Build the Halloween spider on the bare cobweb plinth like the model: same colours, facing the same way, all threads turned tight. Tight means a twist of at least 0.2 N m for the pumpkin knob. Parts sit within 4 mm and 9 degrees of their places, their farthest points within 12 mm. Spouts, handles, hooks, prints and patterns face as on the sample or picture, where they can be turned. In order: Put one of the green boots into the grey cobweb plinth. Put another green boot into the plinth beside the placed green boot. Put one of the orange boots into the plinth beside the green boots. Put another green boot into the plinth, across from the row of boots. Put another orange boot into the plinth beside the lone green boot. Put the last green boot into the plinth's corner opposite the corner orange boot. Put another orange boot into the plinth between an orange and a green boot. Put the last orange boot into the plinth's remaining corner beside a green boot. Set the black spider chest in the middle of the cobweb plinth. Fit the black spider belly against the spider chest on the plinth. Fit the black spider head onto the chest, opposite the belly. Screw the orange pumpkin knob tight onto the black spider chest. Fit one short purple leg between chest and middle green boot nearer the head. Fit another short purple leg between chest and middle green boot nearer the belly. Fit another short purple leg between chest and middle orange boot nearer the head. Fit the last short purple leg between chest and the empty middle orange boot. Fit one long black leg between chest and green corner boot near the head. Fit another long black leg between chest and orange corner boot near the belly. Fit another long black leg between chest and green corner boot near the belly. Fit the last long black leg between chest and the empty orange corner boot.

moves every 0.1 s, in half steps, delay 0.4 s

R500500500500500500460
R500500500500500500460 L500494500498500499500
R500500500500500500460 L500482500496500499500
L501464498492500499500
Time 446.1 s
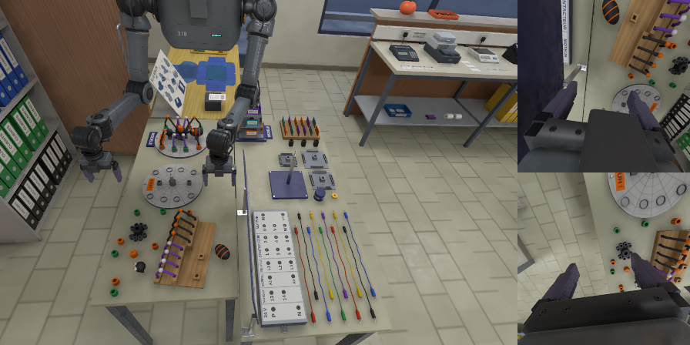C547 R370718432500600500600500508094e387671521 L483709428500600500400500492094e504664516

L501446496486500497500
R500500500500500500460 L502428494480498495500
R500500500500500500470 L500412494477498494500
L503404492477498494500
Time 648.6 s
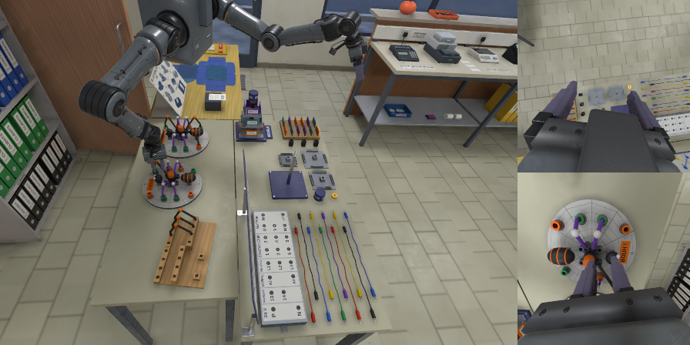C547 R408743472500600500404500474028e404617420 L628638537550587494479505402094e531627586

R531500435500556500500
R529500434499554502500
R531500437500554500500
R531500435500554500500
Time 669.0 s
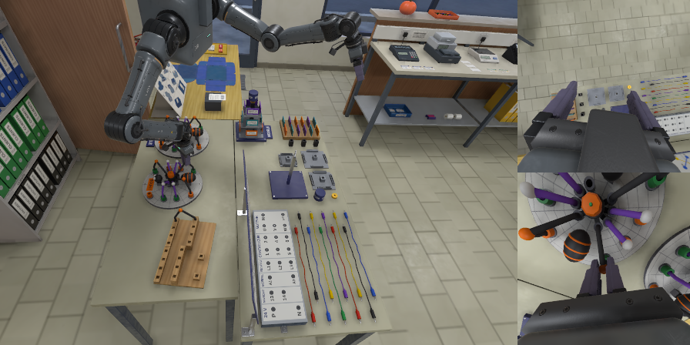C547 R433756499500600500431500572015e407648431 L628638537550587494479505402094e531628586

hold
hold
hold
R500488500
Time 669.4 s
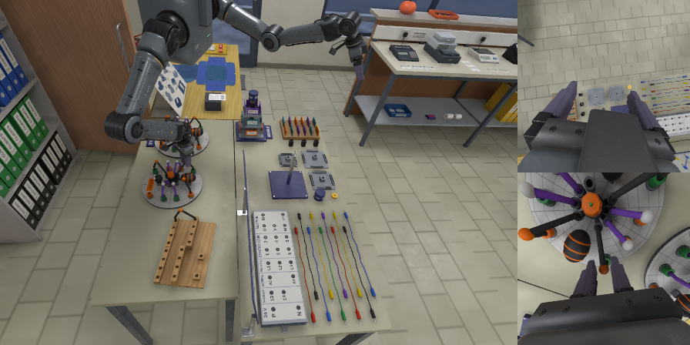C547 R433757499500600500431500572028e407648431 L628638537550587494479505402094e531627586

R501474498
R500462494500502500500
R502458484500508500500
R504462457500516500500
R506470428499524502500
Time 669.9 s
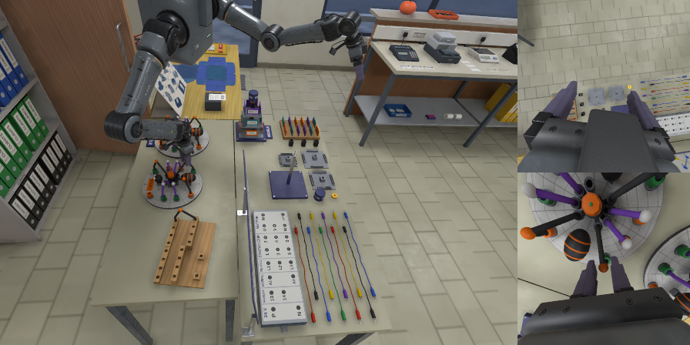C547 R433755499500600500431500572028e407648431 L628638537550587494479505402094e531627586

R508478403499530502500
R511486389500534500500
R510492381500536500500
R511494377500538500500
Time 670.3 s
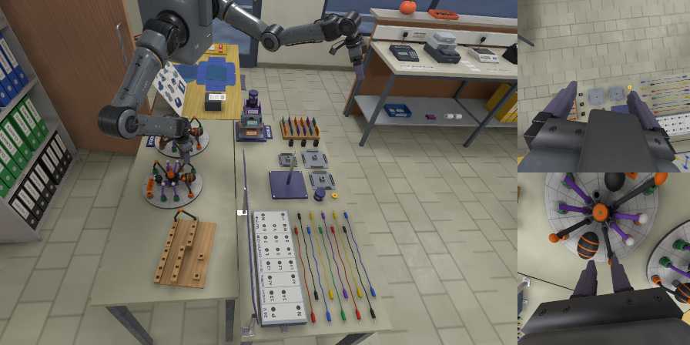C547 R434746492500600500438500578028e407639426 L628638538550587494479505402094e531627586

R511498377500538500500
R511502379500538500500
R511506383500536500500
R509510389500534500500
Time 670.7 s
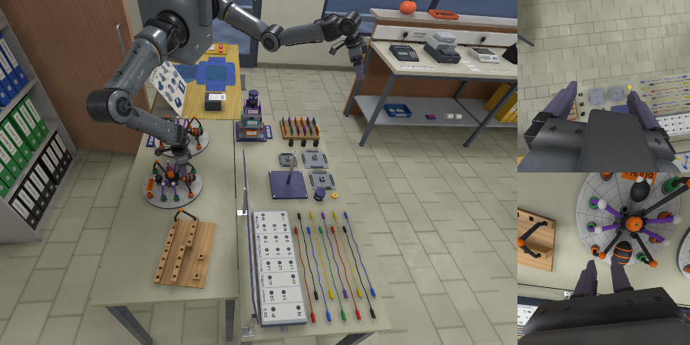C547 R436743467500600500460500592028e408621419 L628638537550587494479505402094e531627586

R508516405500530500500
R507520426500524500500
R505522455500516500500
R504520478498510499500
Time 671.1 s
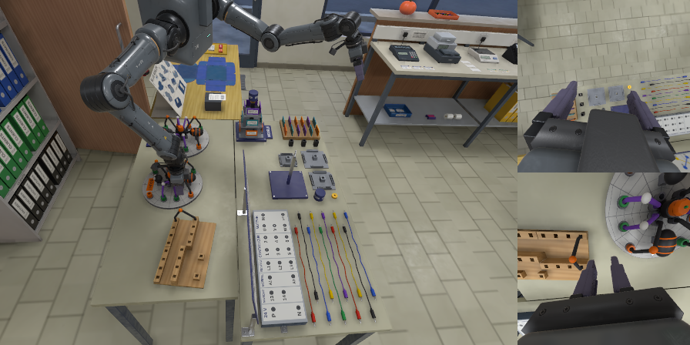C547 R438744440500600500488500599028e410608417 L628638537550587494479505402094e531627586

R501512492
hold
hold
hold
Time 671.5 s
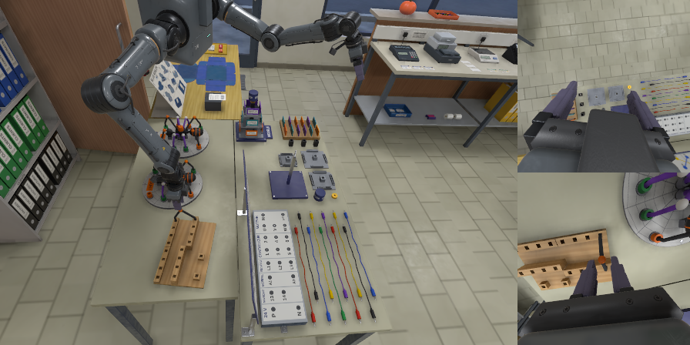C547 R439748426500600500505500600028e410609417 L628638537550587494479505402094e531627586

R500508500
R502518501
R504528501
R503532499
R500528500
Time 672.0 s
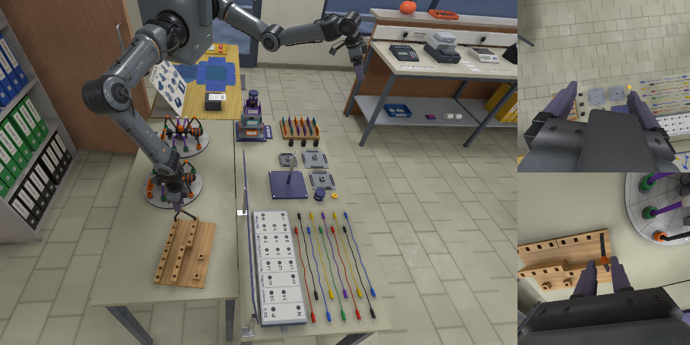C547 R440749426500600500506500600028e410610417 L628638537550587494479505402094e531627586

R500520500
R500510500
hold
hold
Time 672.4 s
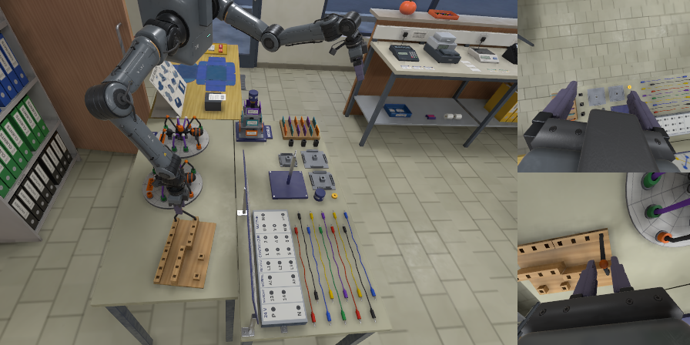C547 R440755426500600500506500600028e410616418 L628638537550587494479505402094e531627586

R500500500500500500472
hold
hold
hold
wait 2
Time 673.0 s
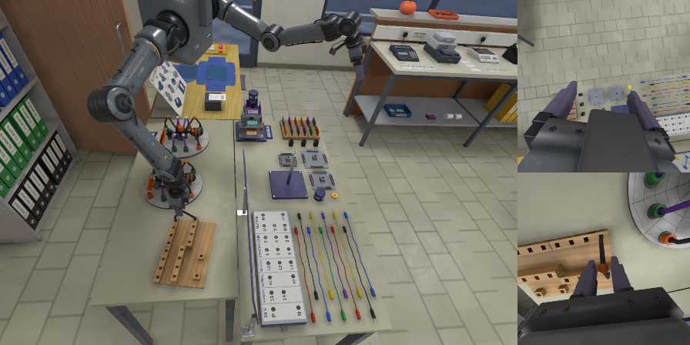C547 R440758426500600500506500600028e410619418 L628638537550587494479505402094e531627586

hold
hold
R500490500
R500478500
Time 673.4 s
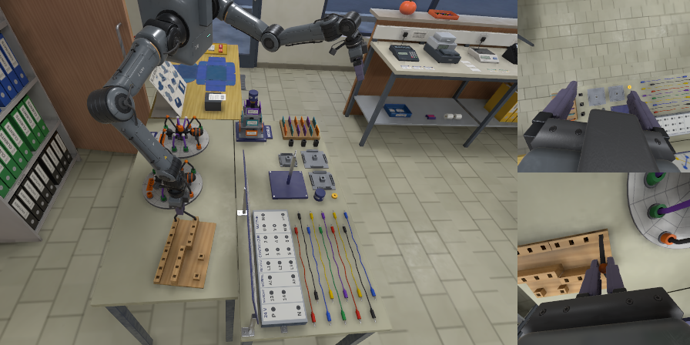C547 R440758426500600500506500600015e410619418 L628638537550587494479505402094e531627586

R501470498
R498466499500498500500
R491460507502492501500
R483452519502486501500
R467446535500478500500
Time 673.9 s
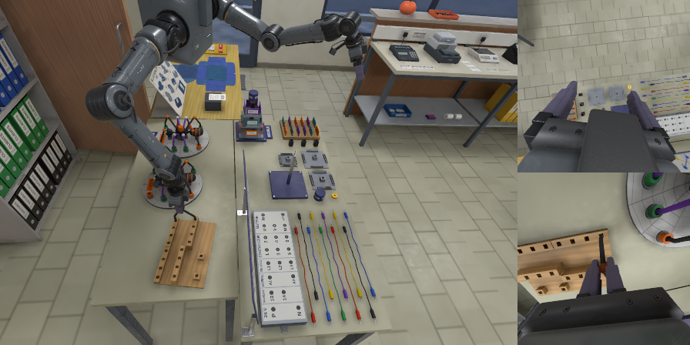C547 R440754426500600500506500600015e410617418 L628638537550587494479505402094e531627586

R449444550500470500500
R436450562500464500500
R428460572500462500500
R424474577501462498500
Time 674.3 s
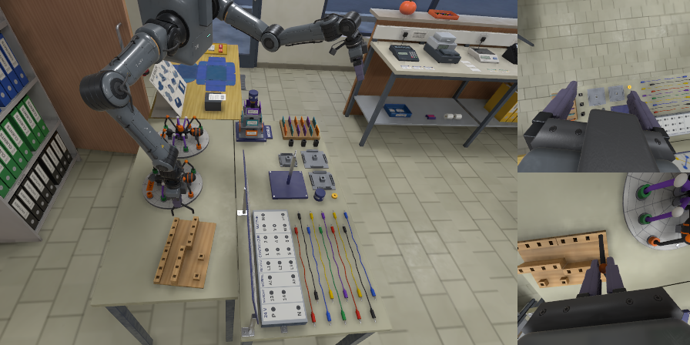C547 R437744429500600500498500600015e410607417 L628638537550587494479505402094e531627586

R424488577501464498500
R426506572500466500500
R432520567500466500500
R440534562502468501500
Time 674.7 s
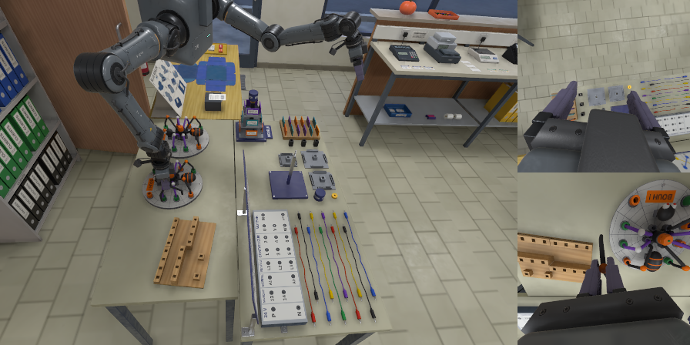C547 R422734444500600500470500595015e411594417 L628638537550587494479505402094e531627586

R449546550500472500500
R464550536500476500500
R477548524500478500500
R490538511500486500500
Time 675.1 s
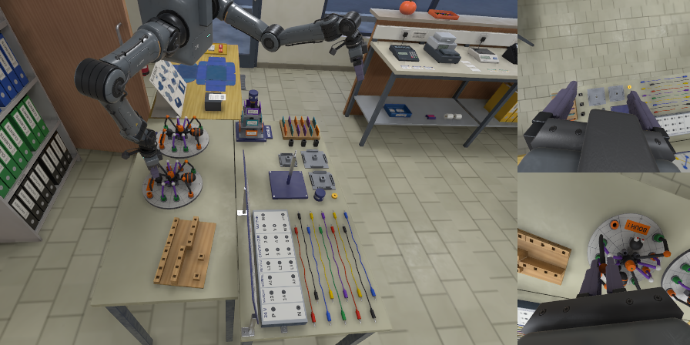C547 R407736459500600500446500584015e409600417 L628638537550587494479505402094e531627586

R496526505500492500500
R500512500
hold
hold
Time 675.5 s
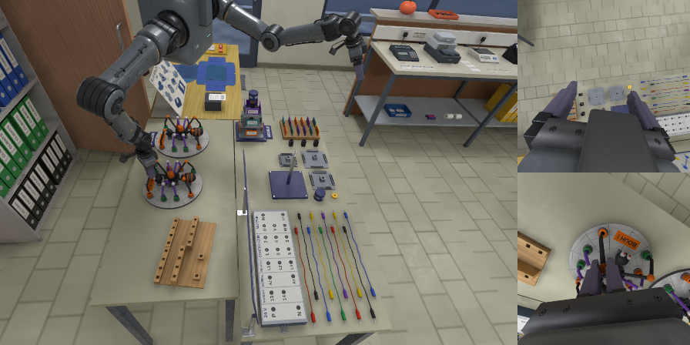C547 R399747466500600500432500573015e403614419 L628638537550587494479505402094e531627586

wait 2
R500504500
R500506500
R499508502
R500510500
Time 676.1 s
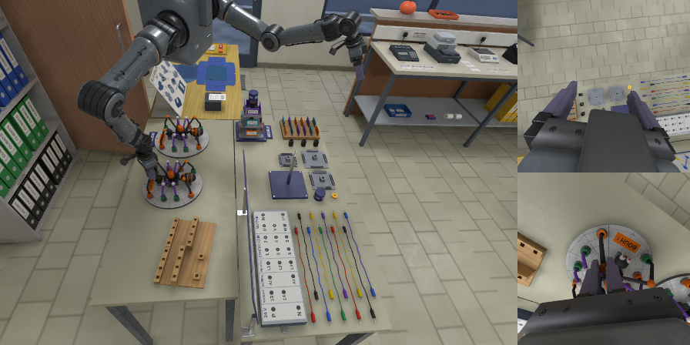C547 R399749467500600500430500572015e402618420 L628638537550587494479505402094e531627586

R500512500
R500510500
R500510500
R502510501
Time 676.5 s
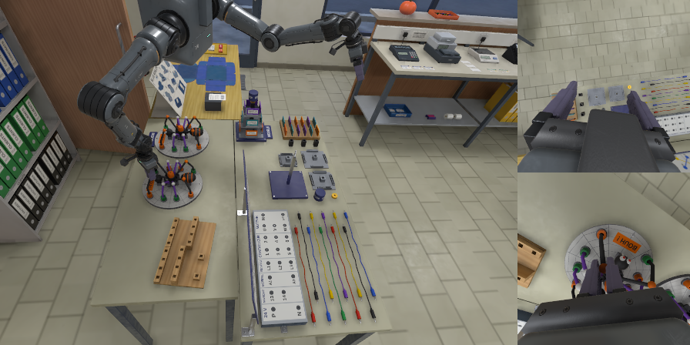C547 R399751467500600500430500572015e402619420 L628638537550587494479505402094e531627586

R500510500
R501512498
R501512498
R500512500
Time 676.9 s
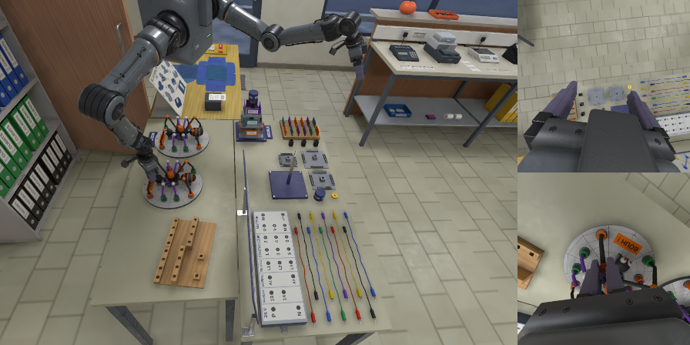C547 R399753467500600500431500572015e402621421 L628638537550587494479505402094e531627586

R500512500
R501512498
R500514500
R500518500
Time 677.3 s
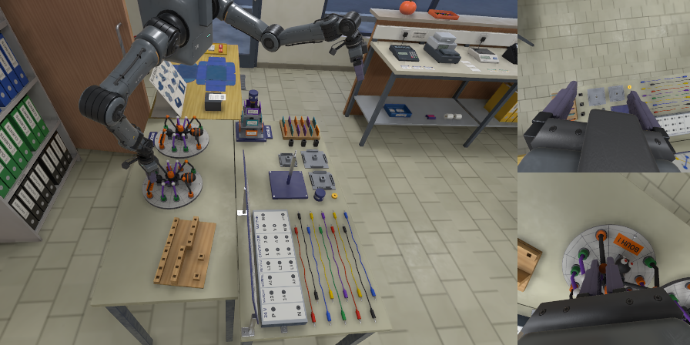C547 R399755467500600500431500572015e401622421 L628638537550587494479505402094e531627586

hold
hold
hold
R502510501499500502513
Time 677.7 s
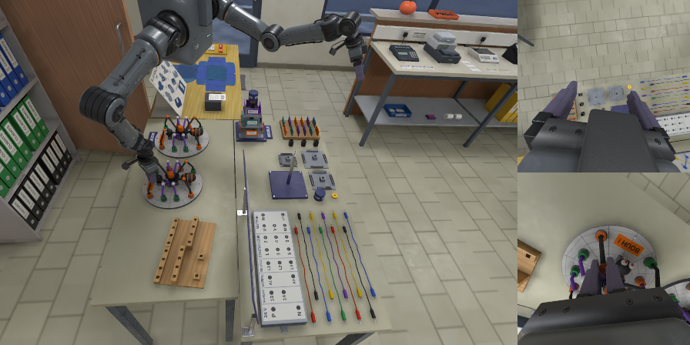C547 R399756467500600500431500572015e401623422 L627638537550587494479505402094e531627586

R502502501
hold
hold
hold
hold
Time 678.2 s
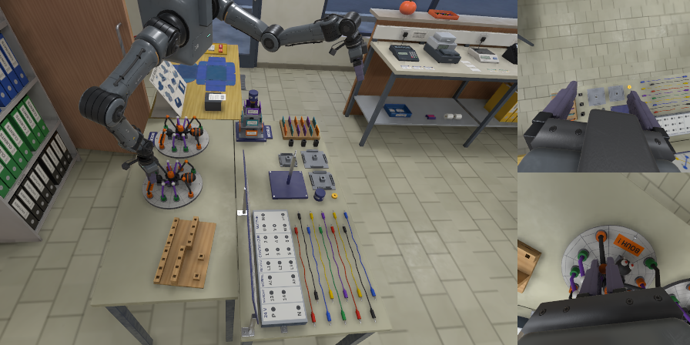C547 R399756467500600500431500572015e401623422 L628638537550587494479505402094e531628586

hold
hold
R498486499500500500516
R500472500
R501452498
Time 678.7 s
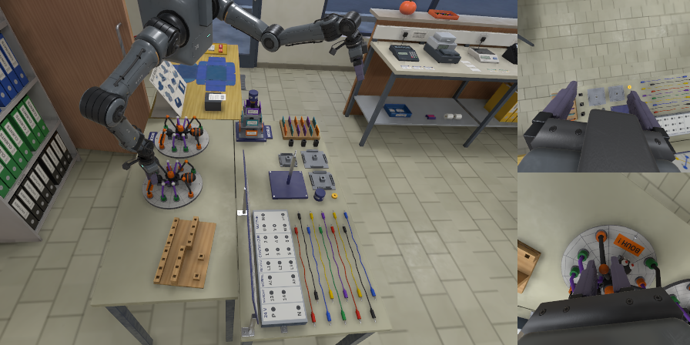C547 R399757467499600500431499572028e401624422 L628638537550587494479505402094e531627586

R500434500
R498424499
R500428500
R502446501
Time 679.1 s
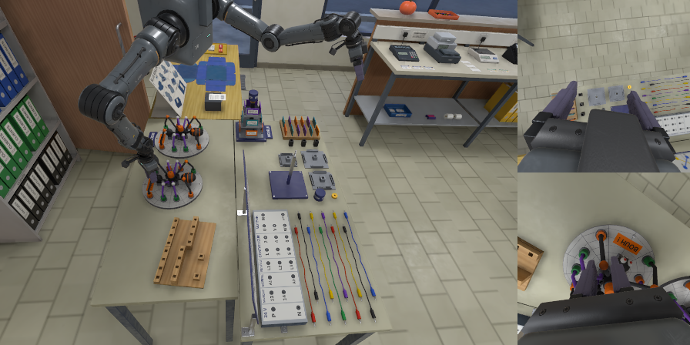C547 R399752467499600500431500572028e402621421 L628638537550587494479505402094e531627586

R500466500
R500486500
hold
R500500500
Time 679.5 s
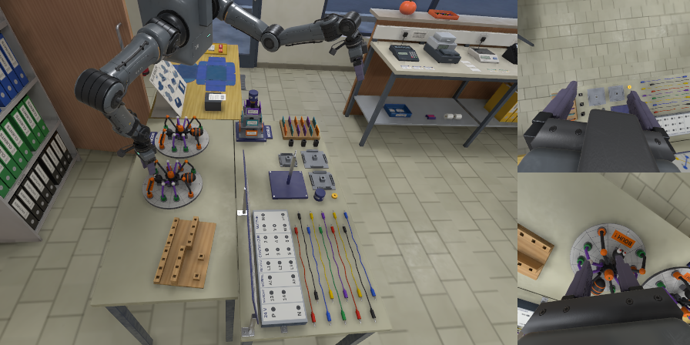C547 R399736467499600500431499572044e405608418 L628638537550587494479505402094e531627586

hold
hold
hold
hold
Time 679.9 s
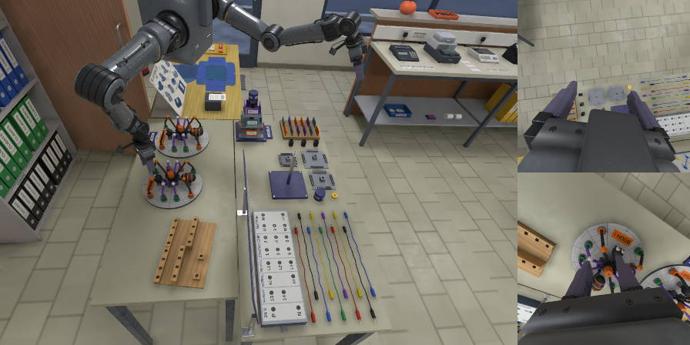C547 R399733467499600500431499572044e407604417 L628638537550587494479505402094e531627586

hold
hold
hold
hold
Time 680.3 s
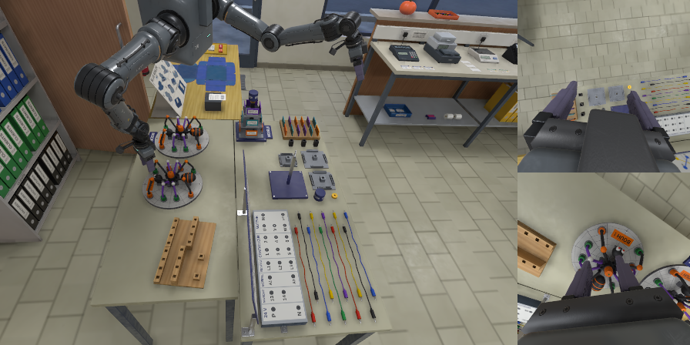C547 R399733467499600500431499572044e407604418 L628638537550587494479505402094e531627586

hold
hold
hold
hold
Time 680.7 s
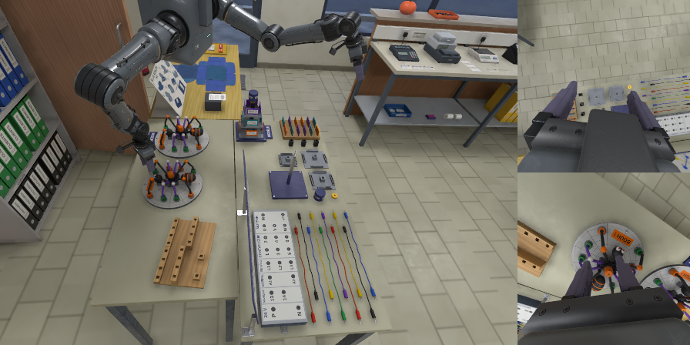C547 R399733467499600500431499572044e407604418 L628638537550587494479505402094e531627586

done
